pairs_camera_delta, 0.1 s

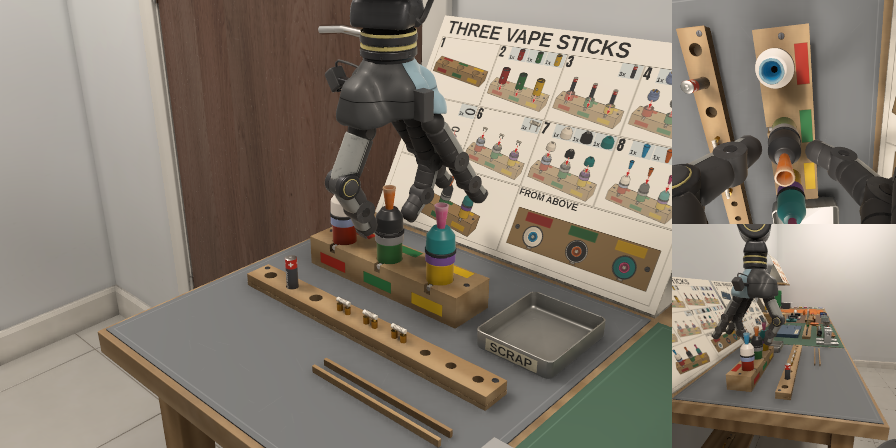R 61 -16 867, 3 91 42, 82 -27 51, 41, tips 0 -33 175, 30 111 168, 0 31 178, -30 111 168. Camera 448, -3 -91 -42

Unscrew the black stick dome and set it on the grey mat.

position x=+0 y=+0 z=+0 rotation rx=+0.8 ry=+22.7 rz=+10.4 grip=+1 thumb thumb_x=+0 thumb_y=-1 thumb_z=+0 index index_x=+0 index_y=+11 index_z=-9 middle middle_x=+0 middle_y=+0 middle_z=+0 ring ring_x=+0 ring_y=+11 ring_z=-9
